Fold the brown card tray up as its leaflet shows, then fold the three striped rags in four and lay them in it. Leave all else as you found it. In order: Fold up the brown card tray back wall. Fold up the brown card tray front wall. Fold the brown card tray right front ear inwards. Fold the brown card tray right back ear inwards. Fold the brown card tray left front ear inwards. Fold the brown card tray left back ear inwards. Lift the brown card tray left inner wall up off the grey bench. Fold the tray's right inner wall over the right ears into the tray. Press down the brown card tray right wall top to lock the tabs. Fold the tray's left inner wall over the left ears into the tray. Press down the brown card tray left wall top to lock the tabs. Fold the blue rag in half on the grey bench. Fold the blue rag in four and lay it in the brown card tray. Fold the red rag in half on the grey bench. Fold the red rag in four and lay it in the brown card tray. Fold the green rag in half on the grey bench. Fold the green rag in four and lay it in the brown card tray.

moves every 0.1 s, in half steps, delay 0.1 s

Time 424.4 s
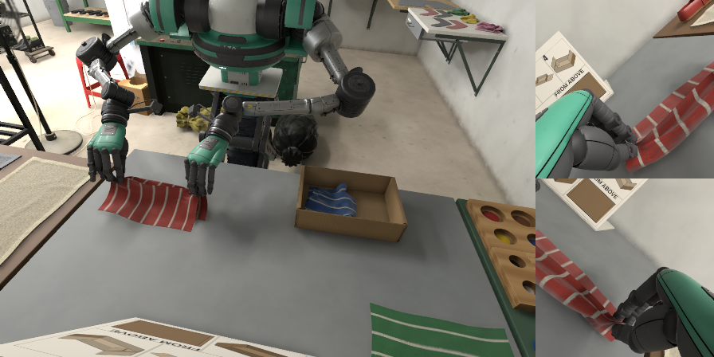C540 R414628398503593464507463407000t515537625i521552626m504552626r488547621l472590609e363591509 L464629389485593467537536585000t515461626i521448626m504448626r488453622l473451610e565586444

R506520532 L506520530498500500500
R506518532 L506518532
R506516534 L506518532
R504516532 L506516532
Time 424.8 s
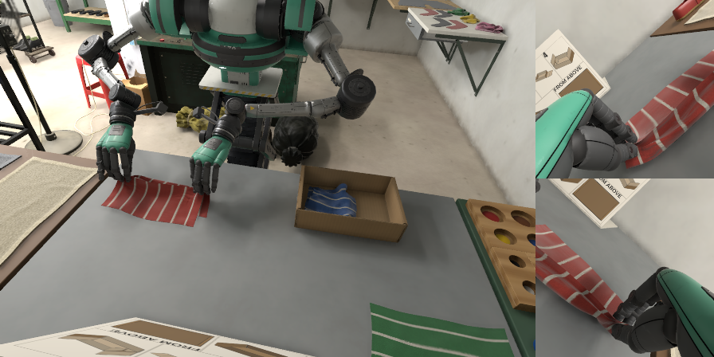C540 R415632404503593463507463407000t515537625i521552626m504552626r488547621l472590609e362590514 L466633395485593466537537585000t515461626i521448626m504448626r488453622l473451610e567588446

R505510522 L505510522
hold
L500500500
hold
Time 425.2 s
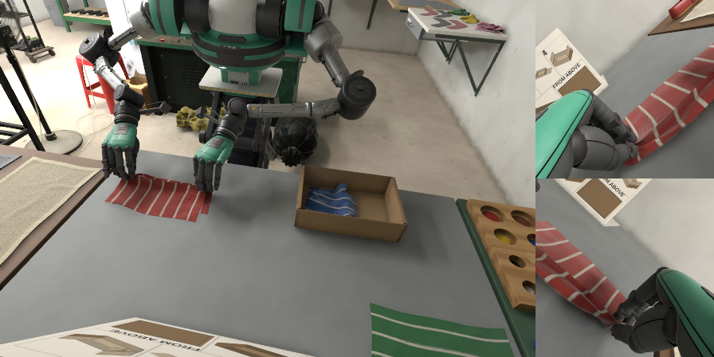C540 R416633407503593463507463407000t515537625i521552626m504552626r488547621l472590609e362590516 L466634398485593466537537585000t515461626i521448626m504448626r488453622l473451610e568589447

hold
hold
R501498508 L501498508
R503498516 L503498516
R503498522 L505498522
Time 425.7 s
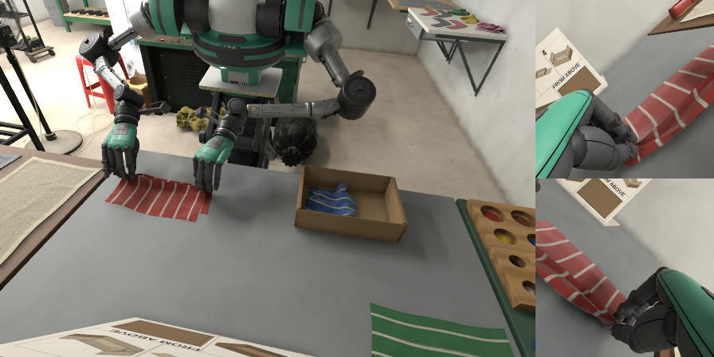C540 R416633408503593463507463407000t515537625i521552626m504552626r488547621l472590609e361589516 L466634399485593466538537585000t515461626i521448626m504448626r488453622l473451610e568590448

R503500522 L505498522e506498502
R505498520 L505498522e506498500
R503500520 L503500520e506500502
R503500522 L503500520e506502504
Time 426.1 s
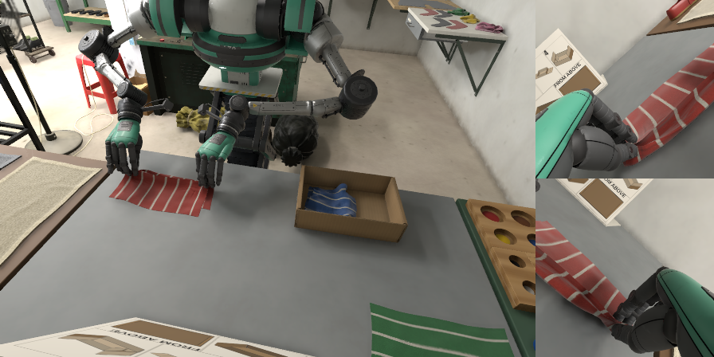C540 R417633412503593463507463407000t515537625i521552626m504552626r488547621l472590609e360588519 L467634404485593466537537585000t515461626i521448626m504448626r488453622l473451610e569590448

R503500522 L505500520
R503500514 L503500514
hold
L500500500
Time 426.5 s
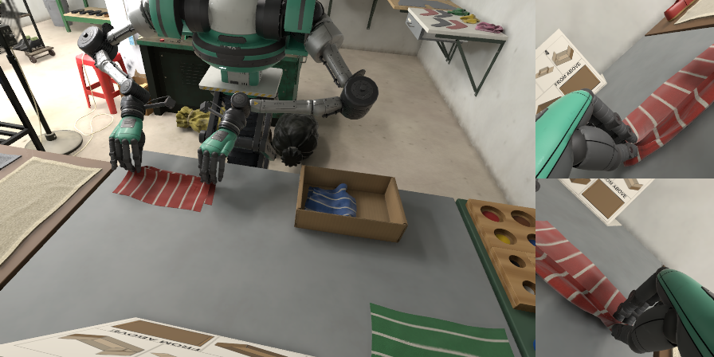C540 R417633416503593463507463407000t515537625i521552626m504552626r488547621l472590609e360586521 L468634407485593466538537585000t515461626i521448626m504448626r488453622l473451610e570590449

hold
hold
R500498502t501514495i500493497m500498498r499503501l501499500 Lt502485495i500508497m500502498r499497501l498497501
R500500504502500500500t501497499i501509501m499512501r497518503 L500500504502500500500t501504499i501491501m500487500r498484502l498487503
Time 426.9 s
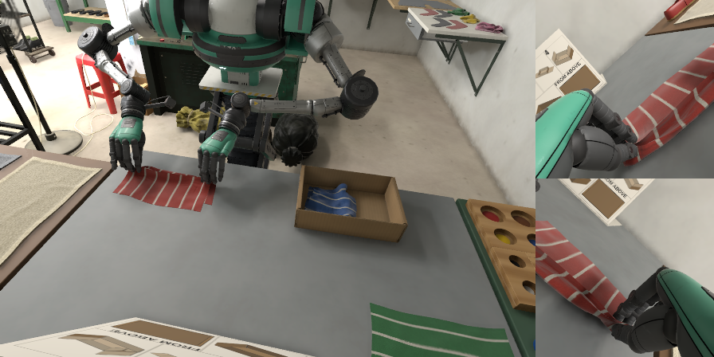C540 R417633415503593463507463407000t515537625i521552626m504552626r488547621l472590609e360586521 L468634407485593466538537585000t515461626i521448626m504448626r488452622l472450610e570590449

R502500504t500479500i501528502m499528501r499532502l500498500 L502500504502500498500t500525500i500473502m500473501r498465502l497471502
R502500504504500500500t500471500i500533500m500531500r500529500l500498500 L502498504504500498500t500531499i500464500m500470500r500466500l502467499
R502498504i499523499m500521499 L500498504t500528499i499471499r501479498l502474497
R500498504504500500500i499510497r501505499 L500498504504500498500i500484497m500488499r502491498
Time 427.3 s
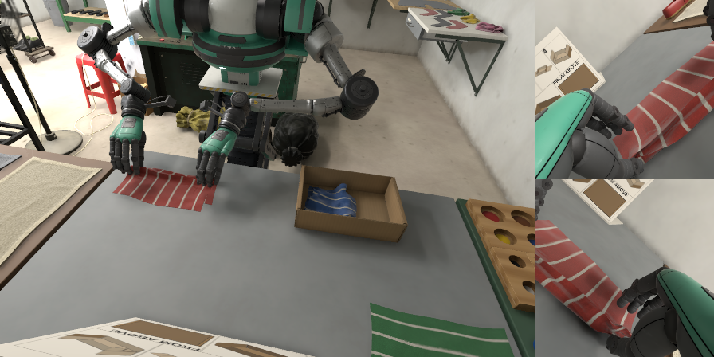C540 R418633416502594465507465407048t515517625i522579627m504580627r486577623l472588609e359586521 L468634408486594468538535586048t515485625i521423629m504421626r486419624l471420611e570590449

R502498506506500500500r501506499 L500498506504500498500i500494497m500494499r501495499l501493498
R501498508508500501500 L501496508506500496500i500498499
R501496508508500501500 L501498510508500497500
R501496508508500501500 L501496508508500497500
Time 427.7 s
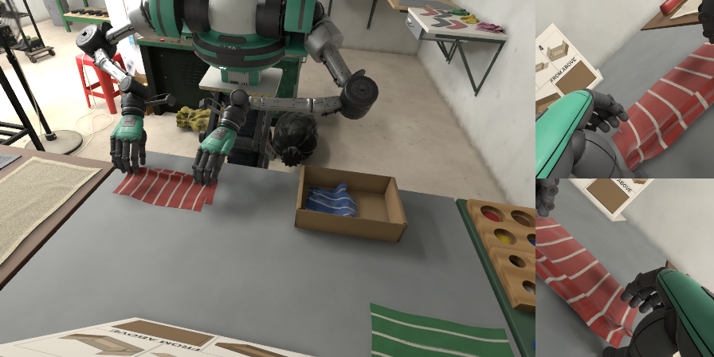C540 R418632418502595469507469405060t515509625i521585625m504584626r487584622l472587609e359585520 L468634409488595472538531587066t515494624i521413626m504413625r487413622l473410609e570589448

R501496510508500501500 L501496508506500496500
R501496510508500501500 L501496508506500496500
R501492508508500501500 L501492508508500497500
R502488506508500501500 L501488508508500497500
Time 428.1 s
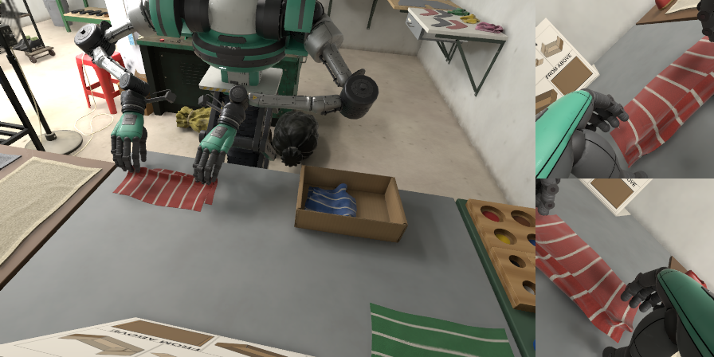C540 R418632420502597475507475404060t515509625i521585625m504584626r487585622l472587609e358583519 L468633411490597477539525589066t515494624i521413626m504413625r487412622l473410609e569589448

R502486506508500501500 L499486508508500497500
R502486506508500501500 L499486508508500497500
R501486508508500501500 L501486508508500497500
R502482506508500501500 L502484506506500496500
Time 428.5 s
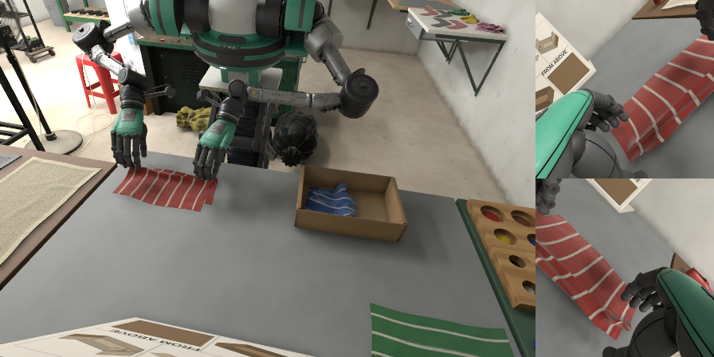C540 R418629421502598480507480402060t515509625i521585625m504584626r487585622l472587609e358582518 L469630413492598482539519590066t515494624i521413626m504413625r487412622l473410609e569587446

R502472504510500501500 L500474504508500497500e497482488
R500460500510500501500 L500460500508500497500
R500452498510500501500 L500452498508500497500
R500454498510500501500 L500456500508500497500
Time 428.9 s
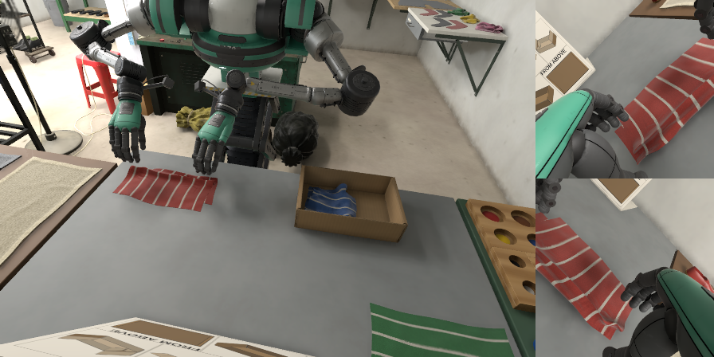C540 R419622422501599487507487401060t515509625i521585625m504584626r487585622l472587609e357581515 L469623413495599488540513591066t515494624i521413626m504413625r487412622l473410609e568583444

R502470500 L500470500
R500488500
hold
hold
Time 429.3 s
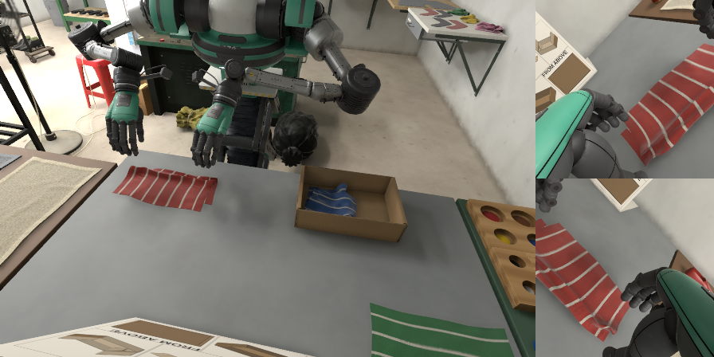C540 R419618422501599490507490401060t515509625i521585625m504584626r487585622l472587609e358580513 L469619413495599490540511591066t515494624i521413626m504413625r487412622l473410609e567582443

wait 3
R498500500 L500500502
hold
hold
R500500500
hold
hold
R490488501 L492498495502514498500
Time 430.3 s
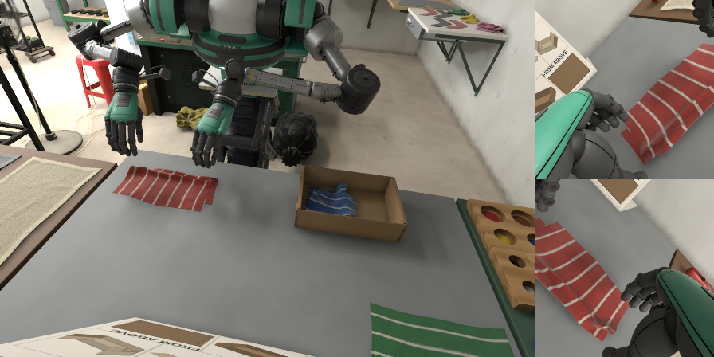C540 R418619422501599490507490401060t515509625i521585625m504584626r487585622l472587609e357580514 L469620413495599490540511591066t515494624i521413626m504413625r487412622l473410609e567582443

R478476505 L486496493502526498500
R470470506 L483494489502532498500
R470470506 L483496491502532498500
R470470506 L483496491504532498500
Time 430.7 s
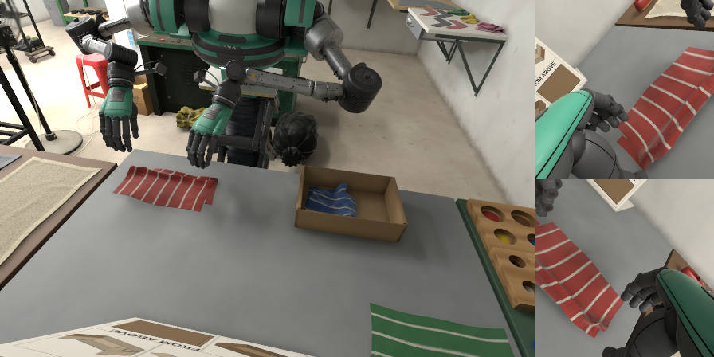C540 R414614423501599489507489401060t515509625i521585625m504584626r487585622l472587609e355573517 L466619412495600492555509583066t515494624i521413626m504413625r487412622l473410609e568580442

R470470506 L483496491504532498500
R470470506 L483496491502532498500e497482492
R472470506 L482496493502532498500
R472470506 L480502495502532498500
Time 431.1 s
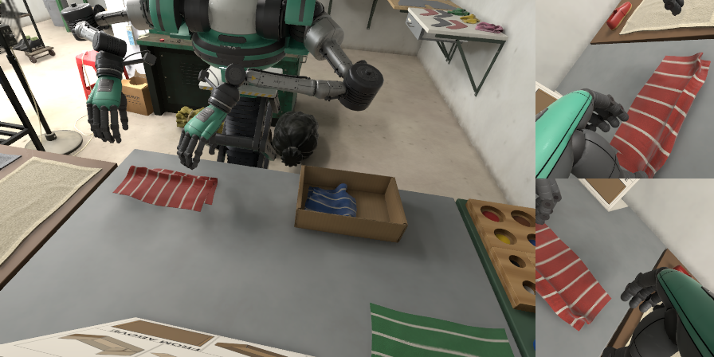C540 R408608424501599489508489401060t515509625i521585625m504584626r487585622l472587609e353564521 L462618410496600496572506569066t515494624i521413626m504413625r487412622l473410609e567577441

R470472506 L476506492502530498500
R470472506500502500500 L476510494500530498500
R470472506 L476508494500530498500
R472474506 L476510494500528498500
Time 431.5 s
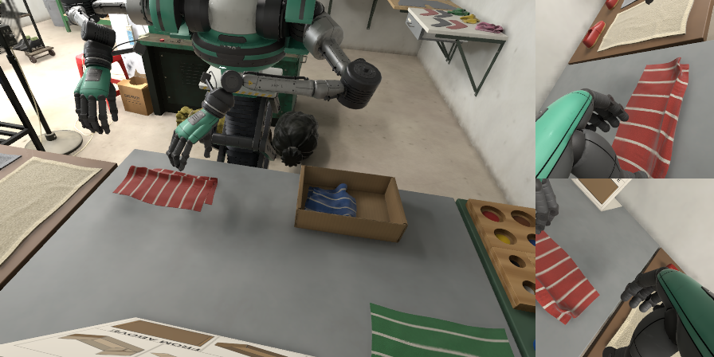C540 R403603425501599490508490401060t515509625i521585625m504584626r487585622l472587609e352556525 L458620409496600498584504554066t515494624i521413626m504413625r487412622l473410609e564577439

R474476504 L474510494500528498500
R474478504 L476510494500530498500
R474478504 L476510494500530498500
R474478506 L476510492500530498500
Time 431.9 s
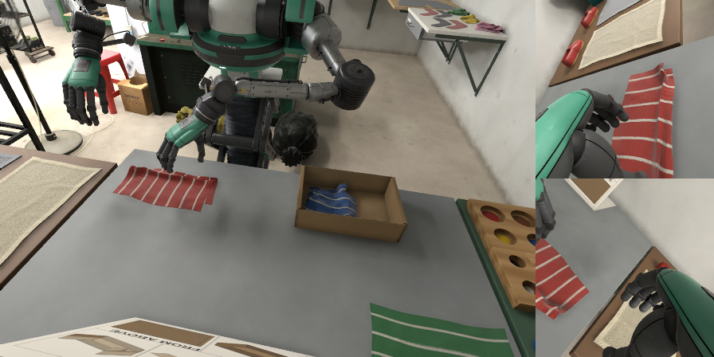C540 R397598426501599490507490401060t515509625i521585625m504584626r487585622l472587609e353545530 L453622408498600499594502533066t515494624i521413626m504413625r487412622l473410609e558577437

R474476506e507474522 L474510494500530498500
R474476504e507476520 L476508494500530498500
R474476504 L476508494500528498500
R474478504 L476508494500528498500
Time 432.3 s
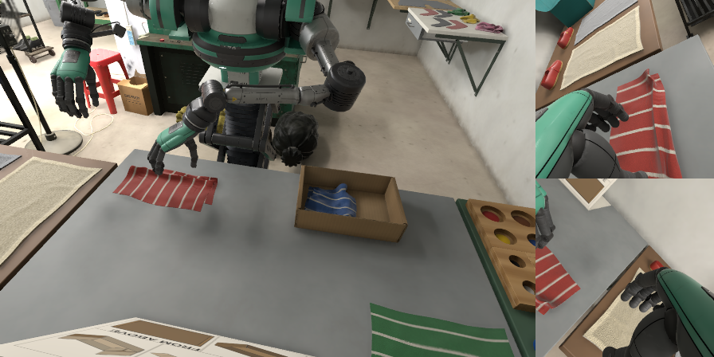C540 R391593427501599490507490401060t515509625i521585625m504584626r487585622l472587609e355539534 L448624407499600499599501512066t515494624i521413626m504413625r487412622l473410609e551577435

R474478504 L476512494502528498500
R478480505 L478520497500526498500
R482482503 L478530497500522500500
R486484503 L480534499500520500500
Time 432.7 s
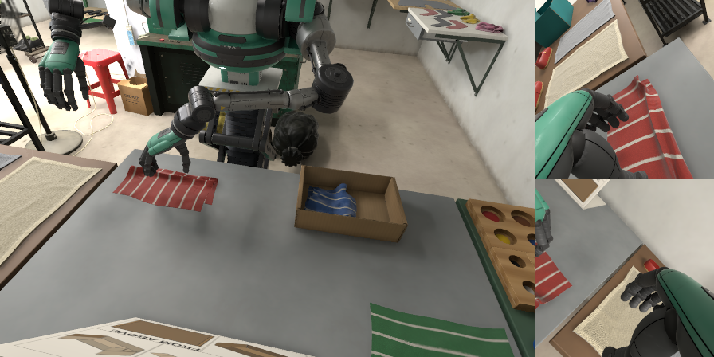C540 R387590428500599490508490401060t515509625i521585625m504584626r487585622l472587609e356536537 L444627406500600500600500495066t515494624i521413626m504413625r487412622l473410609e545578434

R488488503 L482534499500518500500
R492492501 L490520499500512500500
L496508500
hold
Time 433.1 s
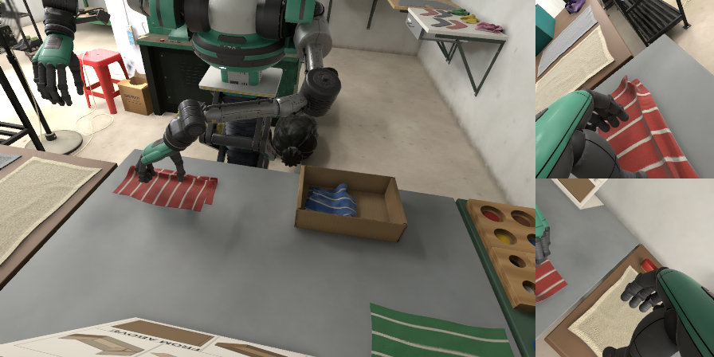C540 R384587428500599490508490401060t515509625i521585625m504584626r487585622l472587609e357535538 L440633405500600500599500483066t515494624i521413626m504413625r487412622l473410609e539581434

hold
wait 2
L500506500e500494498
L500512500
L500516500
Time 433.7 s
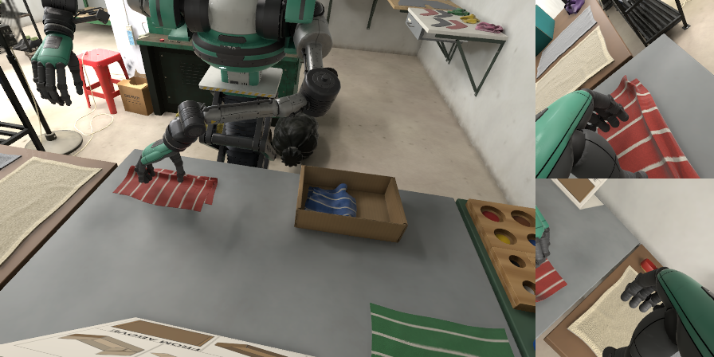C540 R384587428500599490508490401060t515509625i521585625m504584626r487585622l472587609e357535538 L440634406500600500599500483066t515494624i521413626m504413625r487412622l473410609e539580434

L500518500
L500518500
L500516500
L500510500
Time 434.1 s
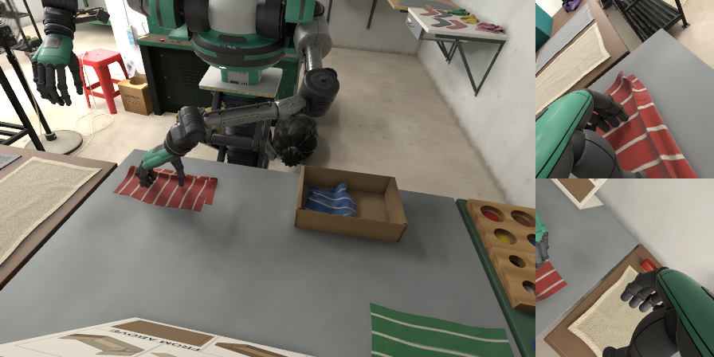C540 R384587428500599490508490401060t515509625i521585625m504584626r487585622l472587609e357535538 L440637405500600500599500483066t515494624i521413626m504413625r487412622l473410609e538582435

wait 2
R500500500
hold
Lt500493500i500504499m501505500r500504500l500506500
hold
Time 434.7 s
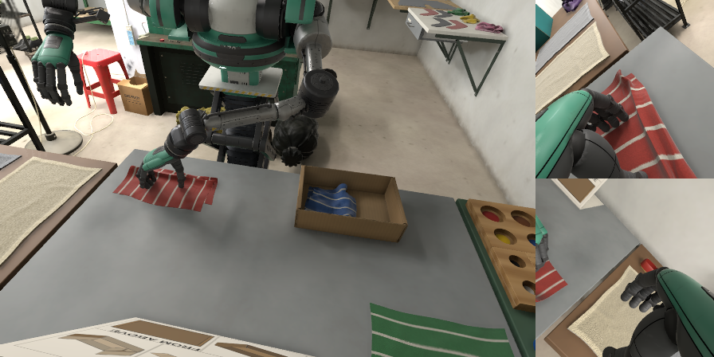C540 R385587428500599490508490401060t515509625i521585625m504584626r487585622l472587609e357535538 L440638405500600500599500483065t515494624i521414625m504414625r488413622l473411609e538582435

Li500505500m500505500r500504500l500506500
Lt500495500i500506500m500505500r500505500l500505500
Lt500495500m500505500r500505500l500506500
Li500505500r500505500l500506500
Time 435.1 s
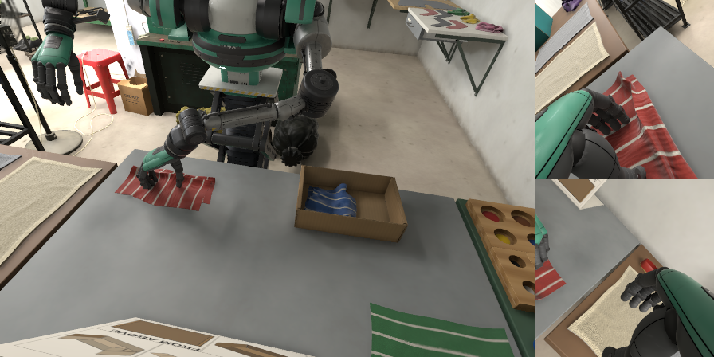C540 R384587428500599490508490401060t515509625i521585625m504584626r487585622l472587609e357535538 L440638405500600500599500483052t515487624i521420625m504420625r488419622l473420609e538582435

Lt500496500i500505500m500505500r500505500l500506500
Lt500496500r500506500l500506500
Lt500496500i500504500m500504500r500506500l500505500
Lt500496500i500504500m500504500r500506500l500505500
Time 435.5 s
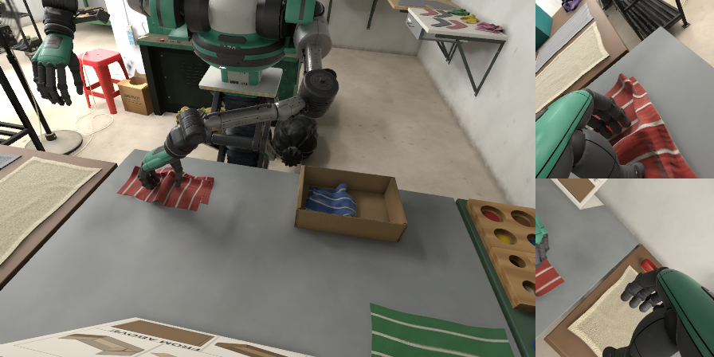C540 R384587428500599490508490401060t515509625i521585625m504584626r487585622l472587609e357535538 L440638405500600500599500483044t515484624i521424625m504425625r488426622l473427609e538582435

Lt500496500i500504500m500504500r500506500l500505500
Lt500496500i500504500m500504500r500506500l500505500
Lt500495500i500504500m500504500r500506500l500505500
Lt500495500i500504500m500504500r500506500l500505500
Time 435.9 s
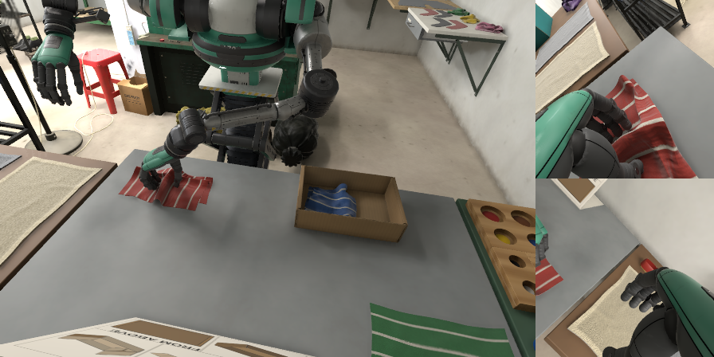C540 R384587428500599490508490401060t515509625i521585625m504584626r487585622l472587609e357535538 L440638405500600500599500483036t515480624i521429625m504430625r488433622l472433609e538582435

Lt500495500i500504500m500504500r500506500l500505500
L502504500t500495500i500504500m500504500r500506500l500505500
Lt500495500i500504500m500504500r500506499l500505500
Lt500495500i500504500m500504500r500506499l500505500
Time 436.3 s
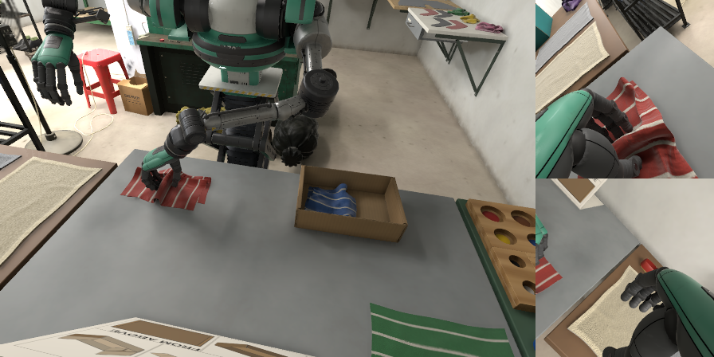C540 R384587428500599490508490401060t515509625i521585625m504584626r487585622l472587609e357535538 L440638405500600500599500483028t515476624i521433625m504434625r488440622l472438609e538582435

Lt500495500i500504500m500504500r500506500l500505500
Lt500494500i500504500m500504500l500505500
Lt500494500i500504500m500504500r500505500l500505500
Lt500494500i500504500m500504500r500506500l500505500
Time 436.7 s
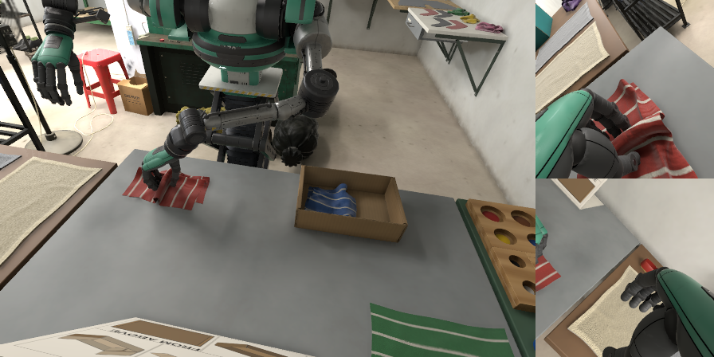C540 R384587428500599490508490401060t515509625i521585625m504584626r487585622l472587609e357535538 L440638405500600500599500483018t515471625i521437625m504439625r488446622l472445609e538582435

Lt500494500i500505500m500504500r500506500l500505500
Lt500494500i500505500m500504500l501504500
Lt501493500i500505500m500504500
Lt501493500i500505500m500505500
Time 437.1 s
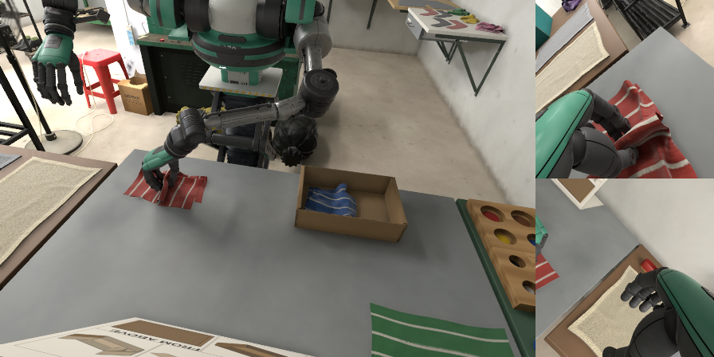C540 R385587428500599490508490401060t515509625i521585625m504584626r487585622l472587609e357535538 L440638405500600500599500483006t514464625i521443626m504444625r487453622l472451609e538582435

Lt501493499i500505500m500505500
Lt500492499i500506500m500505500
Lt500497499i500507499m500506499
L502506500500500498500i500505499m500507499
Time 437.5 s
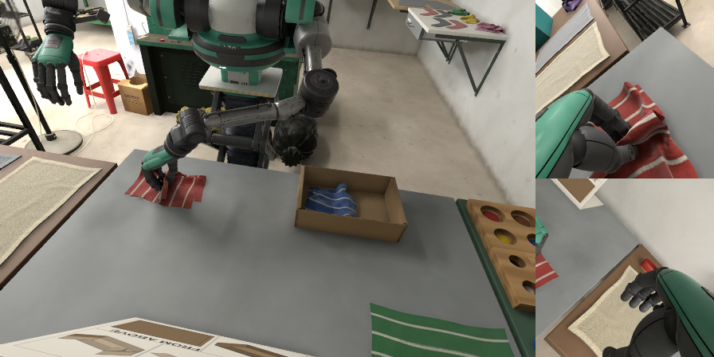C540 R384587428500599490508490401060t515509625i521585625m504584626r487585622l472587609e357535538 L440637405500600500599500483001t514463626i521446627m504447626r488453622l473451609e538582435

Lt501492498i500505499m500502499
Lt501487497i499506498m500502498
Lt502482495i499508497m500503498
Li499508497m500504498
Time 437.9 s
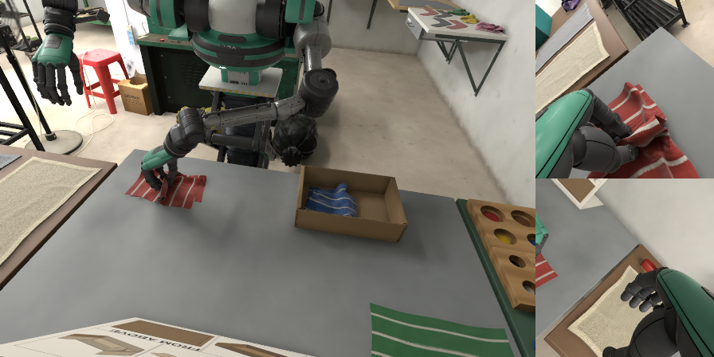C540 R385587428500599490508490401060t515509625i521585625m504584626r487585622l472587609e357535538 L440638405501600500599499483000t514463626i521448626m504448626r488453622l473451609e538582435

hold
Lt502483494
Li499508497
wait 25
L504496500t502480493i499509496m501505497
L504484500t502479493
L502474500
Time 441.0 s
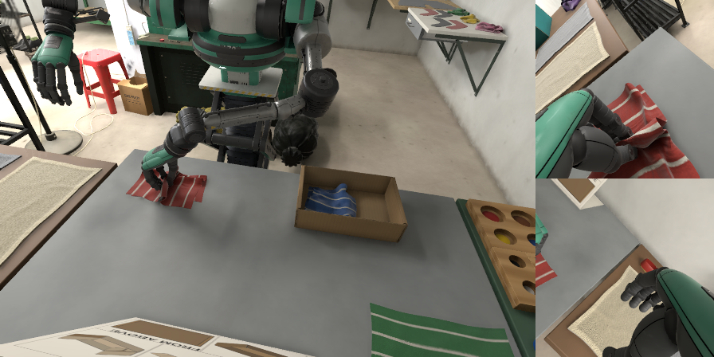C540 R384587428500599490508490401060t515509625i521585625m504584626r487585622l472587609e357535538 L440636405501600500599499483000t514463626i520449626m504449625r488453622l473451609e539581434

L500470500i500510496
L500470500t503479493
L500470500
L500472502
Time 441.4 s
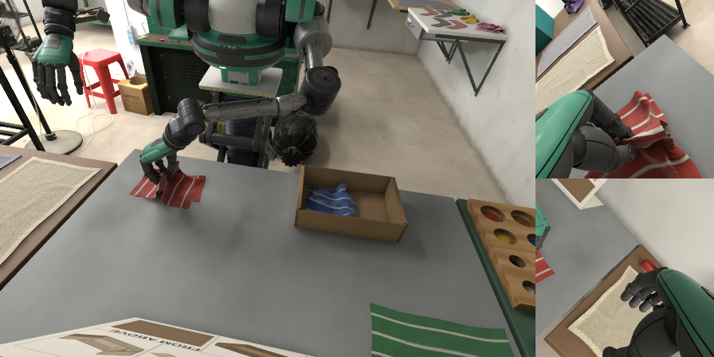C540 R384587428500599490508490401060t515509625i521585625m504584626r487585622l472587609e357535538 L440631405501600500599499483000t514463626i521449626m504449625r488453622l473451609e539579434

L500472502
L502466500
L502462498500500502500
L504460500
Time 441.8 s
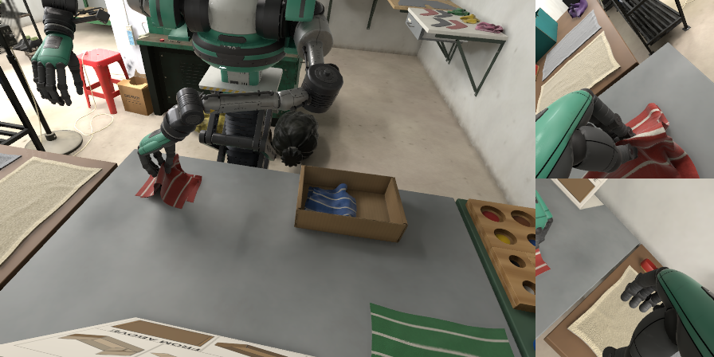C540 R384587428500599490508490401060t515509625i521585625m504584626r487585622l472587609e357535538 L441624405500600500599500483000t514463626i522449626m504449625r488453622l473451609e540577433

L504460500500500502500
L504460500500500502500
L502460500502500504500e508482495
L502460500
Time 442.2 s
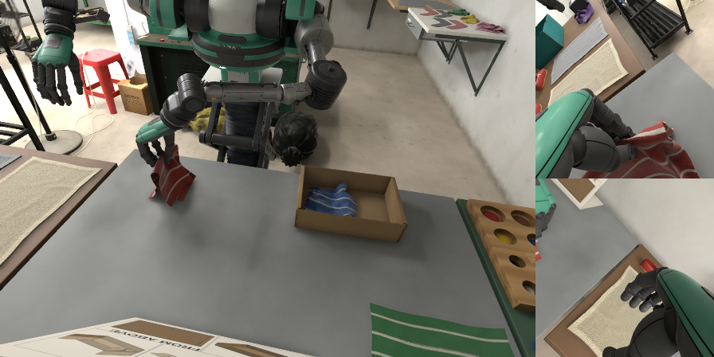C540 R384587428501599490508490401060t515509625i521585625m504584626r487585622l472587609e357535538 L441616405498600500599502483000t514463626i522449626m504449625r488453622l473451609e541574432

L504460500
L504460500500500502500
L506460500500500504500
L518460497502500504500
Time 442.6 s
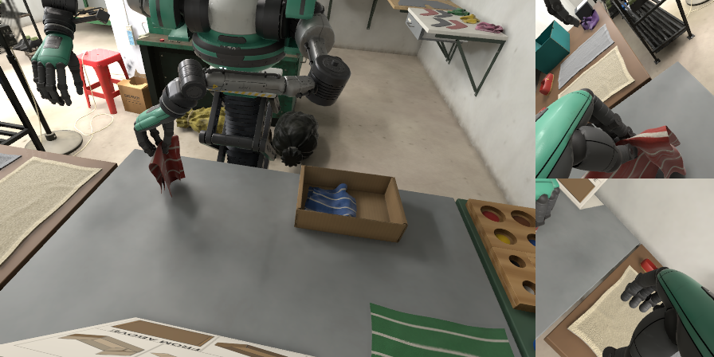C540 R384587428500599490508490401060t515509625i521585625m504584626r487585622l472587609e357535538 L442608405497600500599503483000t514463626i522449626m504449625r488453622l473451609e543571431

L532458496502500506500
L542460495502500506500
L544458495502500506500
L542460495502500506500
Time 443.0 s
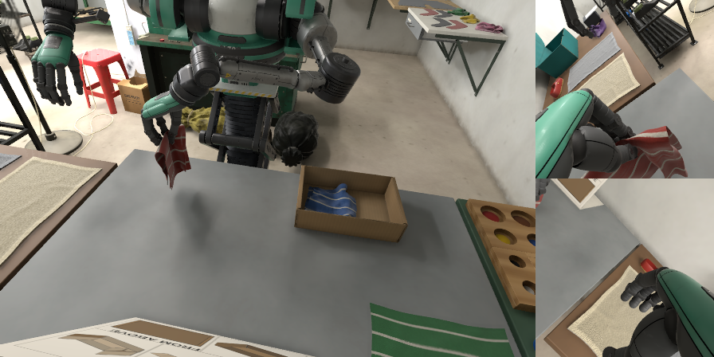C540 R385587428500599490508490401060t515509625i521585625m504584626r487585622l472587609e357535538 L449600404492600501598508483000t514463626i522449626m504449625r488453622l473451609e550570432

L542462495502500506500
L553472493e545490511
L563482492502500504500e551494515
L569488493e555498520
